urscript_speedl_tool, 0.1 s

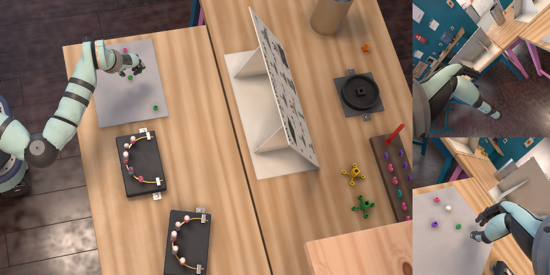R -55 1792 930, 0 100 0, 93 0 37, 22, tips 13 22 105, 20 56 106, 5 56 105. L -310 1559 1346, 0 100 0, -94 0 -35, 81, tips 13 10 103, 18 -89 104, 3 -90 105. Base. Camera 1874, 9 92 38, 100 -9 0

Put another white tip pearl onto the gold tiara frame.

speedl(in_tool([0.180, 0.073, 0.079, -0.01, 0.07, -0.13]), a=5) # right
rq_move(187) # right
set_thumb([0.000, 0.000, 0.000]) # right
set_index([0.000, 0.000, 0.000]) # right
set_middle([0.000, 0.000, 0.000]) # right
speedl(in_tool([0.000, 0.000, 0.000, 0.00, 0.00, 0.00]), a=5) # left
rq_move(0) # left
set_thumb([0.000, 0.000, 0.000]) # left
set_index([0.000, 0.000, 0.000]) # left
set_middle([0.000, 0.000, 0.000]) # left
set_base([0.000, 0.000, 0.00])
